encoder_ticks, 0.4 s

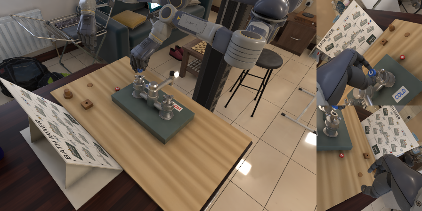R joints 74 81 -74 82 102 -76 -40, 504 -362 188, 0 1 -100, 71 71 1, 24, tips 15 20 125, 15 74 126, 7 43 74, -10 40 66, -22 39 59. L joints 6 99 -91 96 61 -80 80, 466 -86 199, 2 0 -100, -97 26 -2, 9, tips 15 -30 124, 15 -63 125, 7 -45 62, -10 -42 56, -22 -42 51. Torso joints 650. Base. Camera 938 414 713, -53 -43 -73, -68 73 7
2886,2966,1211,2981,3205,1189,1597,24,15,20,125,15,74,126,7,43,74,-10,40,66,-22,39,59,2114,3175,1012,3143,2743,1143,2953,9,15,-30,124,15,-63,125,7,-45,62,-10,-42,56,-22,-42,51,650,0,0,2048

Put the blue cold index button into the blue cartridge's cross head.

2886,2966,1211,2980,3205,1189,1596,24,15,20,125,15,74,126,7,44,74,-10,40,66,-21,40,59,2115,3169,1007,3147,2733,1147,2958,0,16,-42,121,17,-51,122,7,-44,63,-10,-42,57,-21,-42,51,650,0,0,2048
